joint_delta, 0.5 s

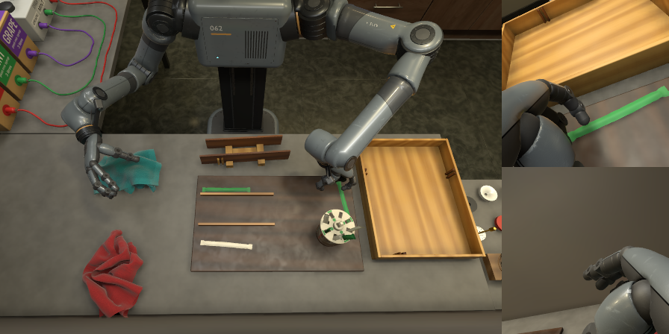R joints -8 28 26 128 78 -58 25, 524 -311 188, 36 81 -47, 92 -23 32, 96, tips 17 -13 122, 29 106 123, 6 107 125, -18 107 121. L joints 84 79 -95 107 -106 87 -26, 505 300 56, 24 -14 -96, 20 -96 18, 38, tips 17 -9 116, 27 -83 118, 6 -44 75, -13 -41 66. Torso joints 565. Base. Camera 843 26 945, -41 1 -91, -1 100 2

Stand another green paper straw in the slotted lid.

L501511491571444534620474t500484491i499514491m500500500r500500500 B500500500
